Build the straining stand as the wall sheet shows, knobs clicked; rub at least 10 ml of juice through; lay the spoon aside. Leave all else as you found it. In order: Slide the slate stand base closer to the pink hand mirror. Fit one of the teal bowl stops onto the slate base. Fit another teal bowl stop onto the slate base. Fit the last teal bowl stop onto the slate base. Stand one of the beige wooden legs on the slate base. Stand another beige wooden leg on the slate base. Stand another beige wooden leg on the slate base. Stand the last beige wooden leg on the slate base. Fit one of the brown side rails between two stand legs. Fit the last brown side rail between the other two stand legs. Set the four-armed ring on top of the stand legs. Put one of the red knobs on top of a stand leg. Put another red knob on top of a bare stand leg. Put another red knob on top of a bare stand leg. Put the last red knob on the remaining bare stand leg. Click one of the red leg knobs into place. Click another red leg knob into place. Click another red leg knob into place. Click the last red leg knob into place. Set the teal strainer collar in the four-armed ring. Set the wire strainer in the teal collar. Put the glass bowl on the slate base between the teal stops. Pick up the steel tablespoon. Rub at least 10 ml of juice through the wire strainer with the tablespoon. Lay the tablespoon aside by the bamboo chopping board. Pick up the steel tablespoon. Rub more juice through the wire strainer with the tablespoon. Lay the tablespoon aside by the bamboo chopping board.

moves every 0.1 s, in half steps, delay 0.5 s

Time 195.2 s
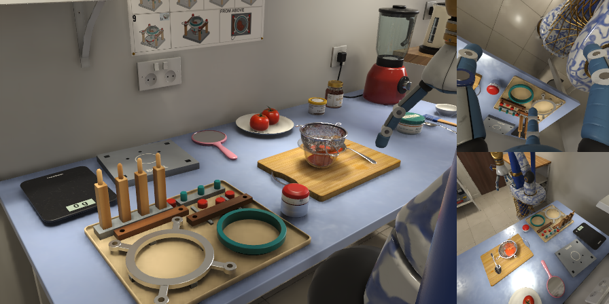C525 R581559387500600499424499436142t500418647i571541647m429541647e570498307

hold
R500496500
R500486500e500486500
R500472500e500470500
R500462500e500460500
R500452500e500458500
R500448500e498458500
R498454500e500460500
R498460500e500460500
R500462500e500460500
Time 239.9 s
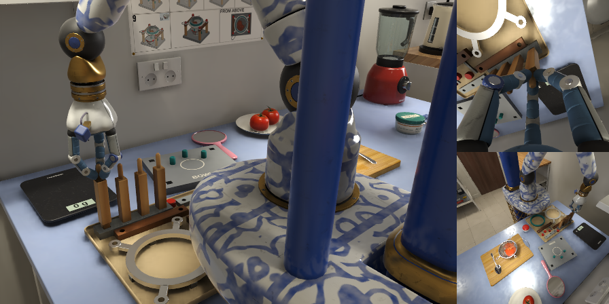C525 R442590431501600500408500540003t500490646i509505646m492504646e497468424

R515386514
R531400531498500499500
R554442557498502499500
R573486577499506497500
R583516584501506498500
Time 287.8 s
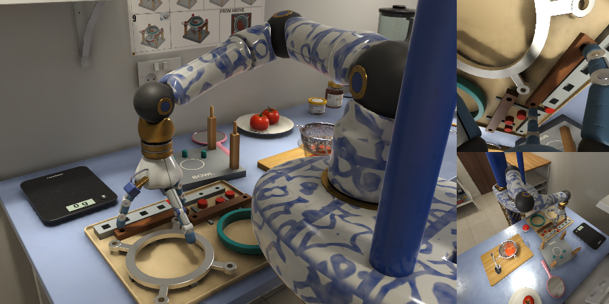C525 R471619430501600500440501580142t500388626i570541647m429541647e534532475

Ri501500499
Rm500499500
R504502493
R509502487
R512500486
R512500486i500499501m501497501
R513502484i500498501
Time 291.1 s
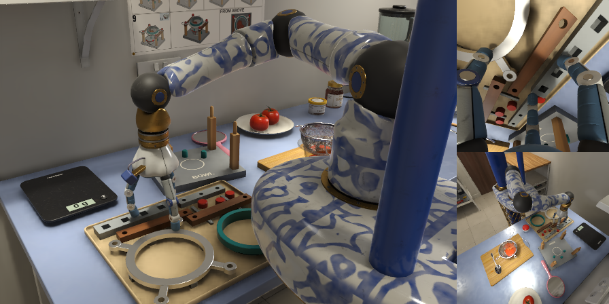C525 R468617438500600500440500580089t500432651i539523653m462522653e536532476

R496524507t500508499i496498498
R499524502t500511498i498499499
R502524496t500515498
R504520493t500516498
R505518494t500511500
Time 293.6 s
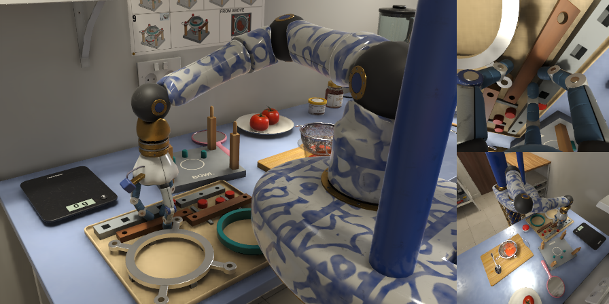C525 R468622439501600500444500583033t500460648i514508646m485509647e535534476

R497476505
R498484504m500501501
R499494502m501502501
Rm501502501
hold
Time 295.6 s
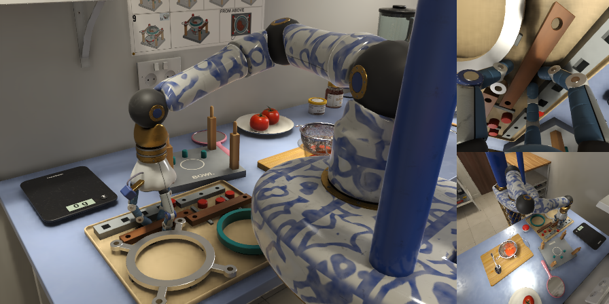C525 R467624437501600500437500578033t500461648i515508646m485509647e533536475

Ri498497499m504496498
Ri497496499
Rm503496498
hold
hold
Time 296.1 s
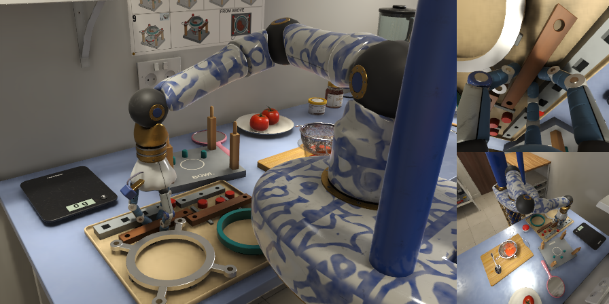C525 R467624437501600500437500578025t500471649i514509647m486509647e533536475

R500484500
R502464501
R503444508i502501500m497501501e514472503
R507432517500496500500i503502499m496502501e523466507
R516432539500480500500i504503499m495503502e542462510
R526442564500464500500m496502501e553468511
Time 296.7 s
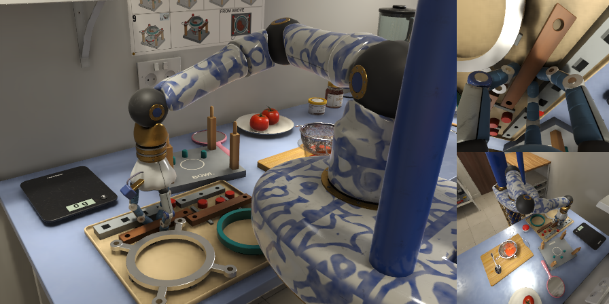C525 R467624437501600500437500578022t500471649i512507647m488507646e533536475

R534454584498454499500i502500500e568478512
R540458599501450498500i499498501m501498500e572480509
R543462602501448498500t500504500i497497501m503498499e571484507
R543460602500448500500i495496500m505497498e562484502
R541460601500448500500i494495499m507496497e558488500
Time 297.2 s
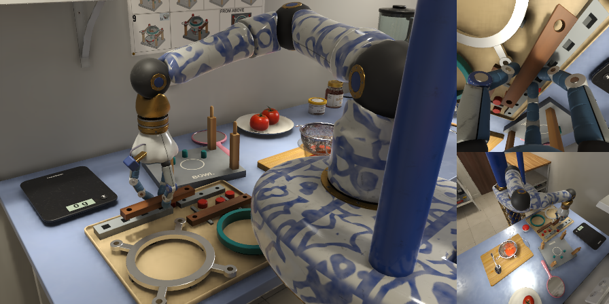C525 R468609442500600501432500574026t500471649i514509646m485509647e539527476

R541462601501448498500t500504499i493494498m508494496e550492498
R541462601501448498500m507494497e539494497
R541460601503448499500i496494497m504494498e533494497
R541462601502448501500i500496497m500495499e526496497
R540462599500448500500i504499499m496496501e517496497
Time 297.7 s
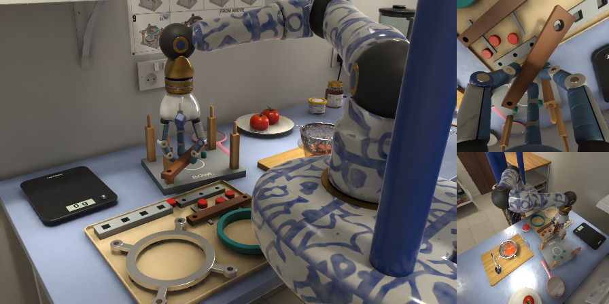C525 R479597468501600500406501535026t500472650i515509648m485509647e559522478

R537466590503448499500e507496499
R532474579503454499500e500498500
R523498556503470499500
R512520533503488499500
R504520513
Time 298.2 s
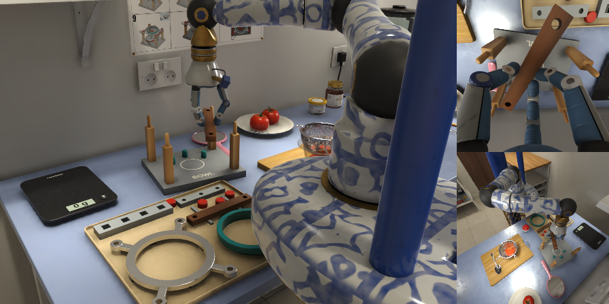C525 R491586496500600499401500487019t500470650i511506646m490506646e570521478

hold
hold
hold
R497508501496492496500
R496516500493486492500
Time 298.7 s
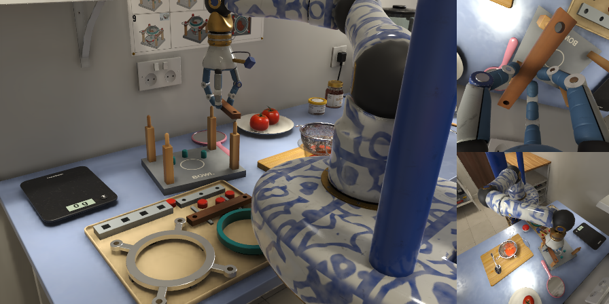C525 R499583514501600499411500455023t500470650i513508646m488506647e571522478

R496522500495490493500
R498524499
R500524500
R500526500e501520503
R500526500
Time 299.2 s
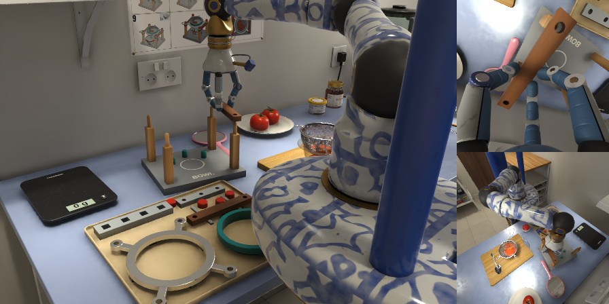C525 R499585515502600498412501453023t500470650i513508646m488506647e569522478

R500522500
R501514498
hold
hold
hold
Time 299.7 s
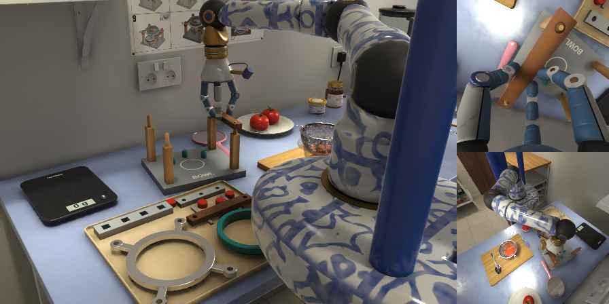C525 R498592515506600496414503449023t500470650i513508646m488506647e567526479

Rt500489499i502501500m498501500
Rt500490499i504502500m496502500
Rt500491498i504503500m495503500
Rt500488498i501501500m499501500
Rt500494499i499500500
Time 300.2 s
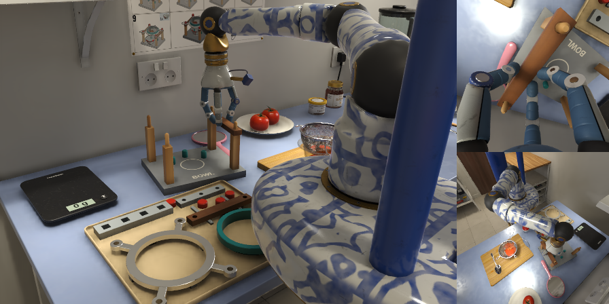C525 R499595514506600496414503449023t500470650i513508646m488506647e567528479

Rt500500499i498499500
Rt500505499m501501500
Rt500505499
hold
Rt500501500
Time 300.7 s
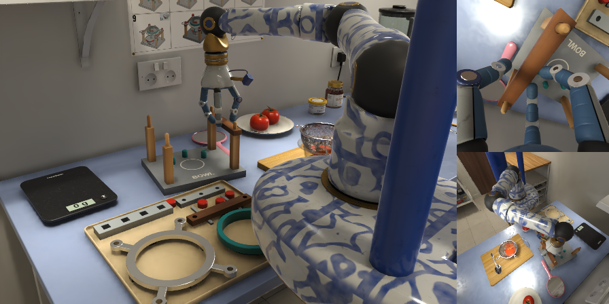C525 R499595514506600496414503449038t500455648i517510646m484508647e567528479

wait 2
R500482500
R500464500
R500454500
R498452495500502500500t500501500e499480497
R497456476502512501500
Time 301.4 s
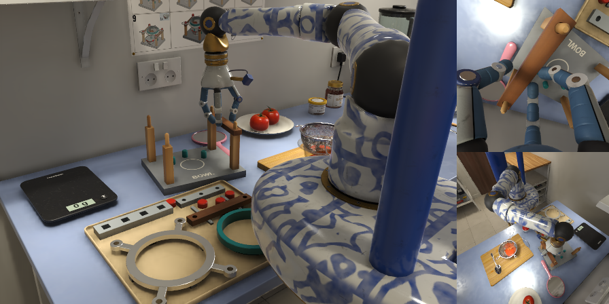C525 R499595514505600496414503449034t500460647i515509646m485509647e567528479

R497462453504524502500
R495490430504542500500
R491522415506558501500e527494496
R490538405505564503500e526504497
R491542397505564503500e514502498
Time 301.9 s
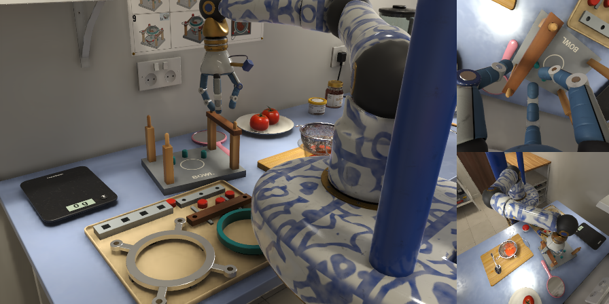C525 R498585513505600496413503450033t500460647i515509646m485509647e567523478

R492544395506564501500e503498499
R490544396506564501500e486498502
R490544396504564500500e471498503
R490544396505564498500e457502505
R489544398505564498500e442506504
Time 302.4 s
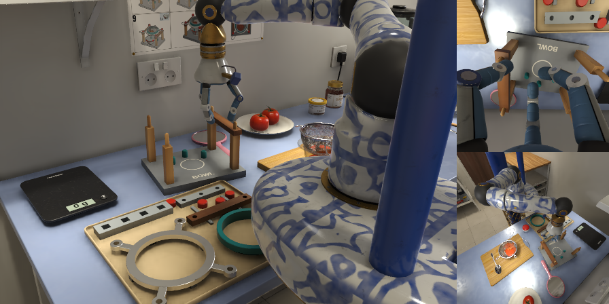C525 R496587492503600502400503496033t500460647i515509646m485509647e573519477

R490544405505562498500e436512503
R493548425504550497500e440522503
R494554445501536498500e452530503
R497556467500520500500e470530503
R497550483e485530504
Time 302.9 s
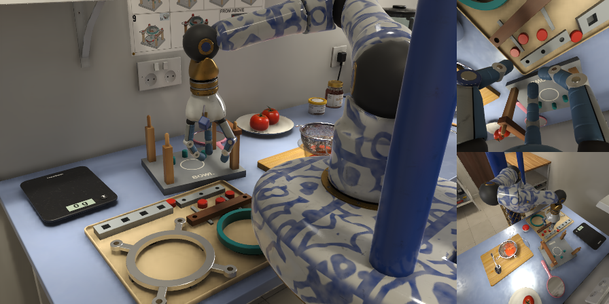C525 R493599463507600507416502554033t500460647i515509646m486509647e568518477

R499528493
hold
R500500500
hold
R500502500
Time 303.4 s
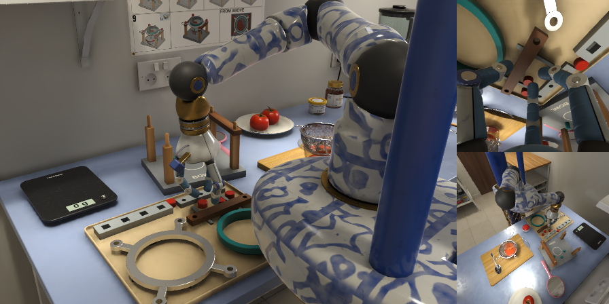C525 R492613448511599508439500580033t500460647i515509646m486509647e553524478

R500514500
R498526499
R497530501
R500526500
R502516501
R500504500
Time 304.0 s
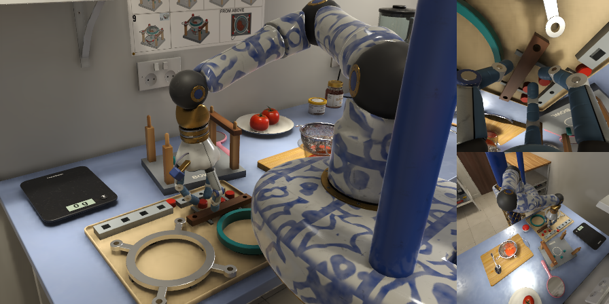C525 R491616447511599508439500579033t500460647i515509646m486509647e552526479

hold
hold
Rt500510500i498499501m501499500
Rt500507503
Rt500507503
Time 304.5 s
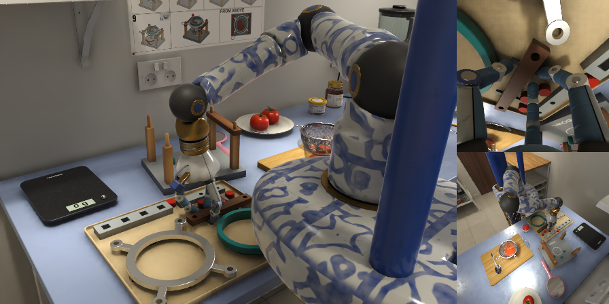C525 R491623447511599508439500579033t500460647i515509646m486509647e551530479

Rt500507503
Rt500507502
Rt500508502
Rt500509501i500499499
Rt500511499i500498498
Rm501499500
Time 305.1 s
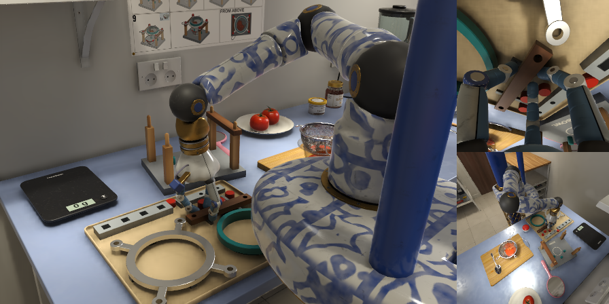C525 R491622447511599507439501579026t500468649i514508647m486508647e551529479

Ri500497498
Ri499496499m501498500
Ri499495499m500497499
R498504504i498494500m500496499
R498488504e506498501
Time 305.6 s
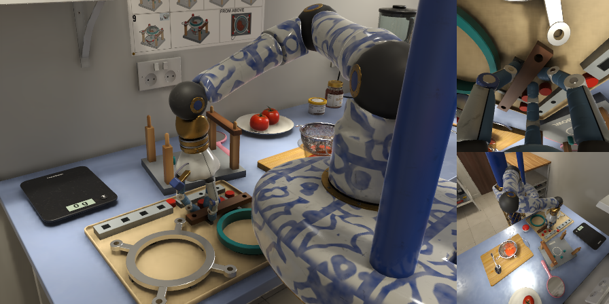C525 R491621447511599506439502579024t500472653i513509647m487508647e551529479

R498466504504498502500e509484500
R499434502502484501500t500509498i499500499m499499500e513458497
R497408505500468500500t500510499e517440493
R496394507500460500500m499498500e521436490
R495388506500458500500t500509499i500496498m500496499e522438488
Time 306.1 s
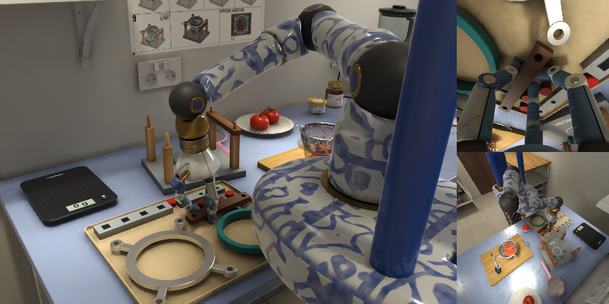C525 R491621447511599506439502579023t500472653i514508646m487508647e551529479

R496404504501462498500t500509498i501493498m501493498e521450490
R498432504501472498500t500510499i501490499m502492498e513466491
R498464504498486499500
R499488502498496499500
hold
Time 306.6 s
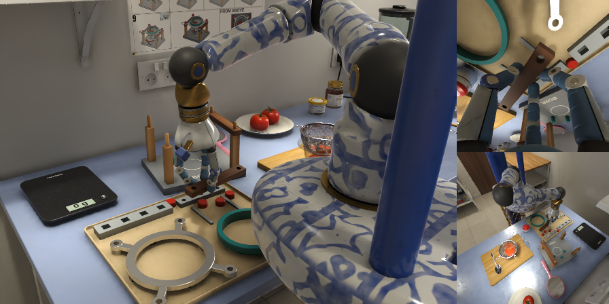C525 R491602448508599509424500565023t500475654i513511647m486510647e555518477

hold
R484478519501478494500
R465458538501456489500
R452462552502444487500e463498497
R446474562503438486500e453510499
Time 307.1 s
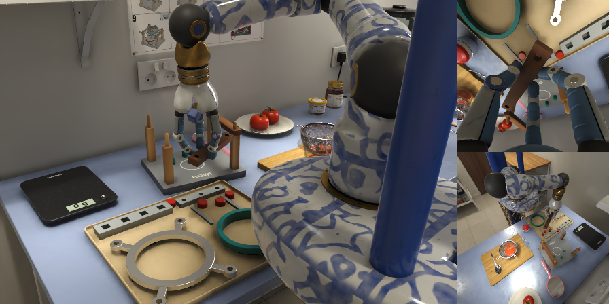C525 R490587449507599510412501548023t500473655i514508647m487509647e559510475

R441488573502434483500e447516498
R435500579504434484500e445516494
R437512580504442488500e447518494
R442518576503454490500e454522494
R452520568503468495500e460522495
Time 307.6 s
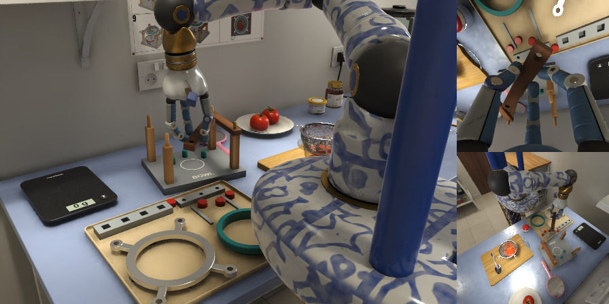C525 R483580457510599513403507522023t500473655i514508647m487509647e553509475

R464520554504480497500e469518495
R481512529
R494504508
R500500500502500501500
hold
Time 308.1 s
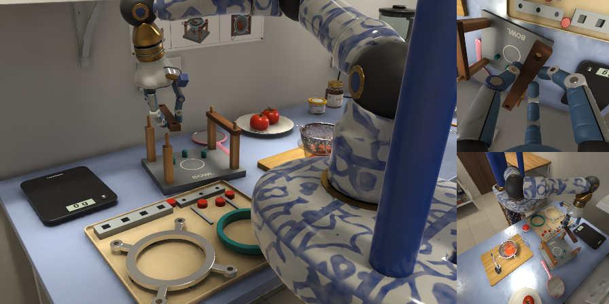C525 R467580478514597520407520468023t500473655i514508647m487509647e539514474

R500502500
R499510502500500504500
R499520502499500506500
R501524503
R500526500
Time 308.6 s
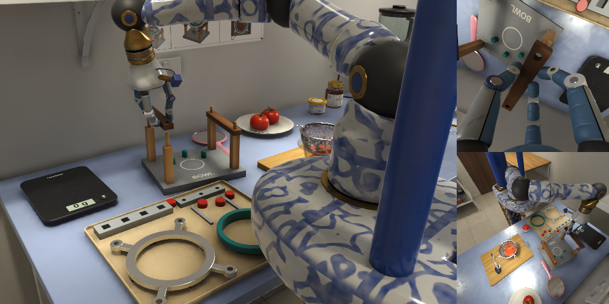C525 R462583485514597522411522460023t500473655i514508647m487509647e534516473

R501526498
R500526500
R500524500e498520504
R500522500
R500514500
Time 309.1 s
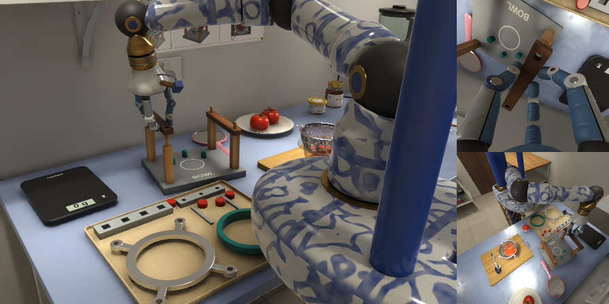C525 R462587486512597522411520460023t500473655i514508647m487509647e536518474

hold
hold
hold
Rt500506498i503502501m495502501
Rt500484501i523514505m475513505
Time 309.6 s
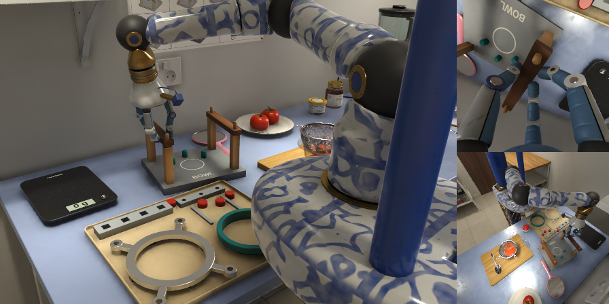C525 R462594485512597521411520460023t500473655i514508647m487509647e535522474

Rt500451494i549528501m444531500
Rt500430481i564537489m432538487
Rt500441476i552530483m446531480
Rt500465479i532518484
Rt500484487i520511485m484509487
hold
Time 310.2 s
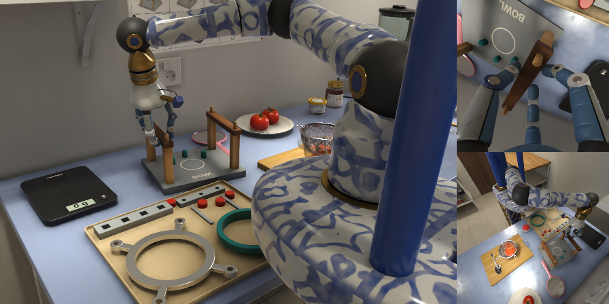C525 R462595485512597522411520460049t500465656i527516651m473516651e535522474

Rt500498497
Rt500499498
Rt500501500i499500500m501500500
Rt500506504i493497504m506496504
Rt500511509i489494508m511494508
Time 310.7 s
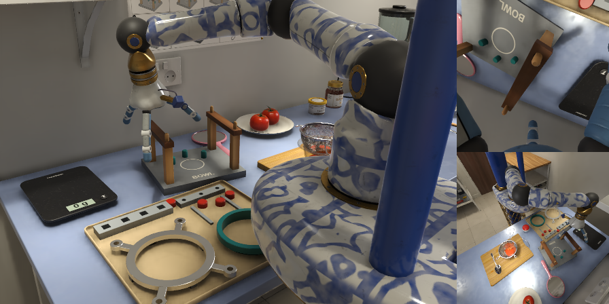C525 R462595485512597522411520460142t500393630i592553633m408553632e535522474

Rt500504503i496498504m504498504
Ri500499500m501500500
Rt500503503i498498501m502499501
Rt500503503i498499500m502499500
Rt500504503i497499502m503498502
Rt500507504i491495506m509495506
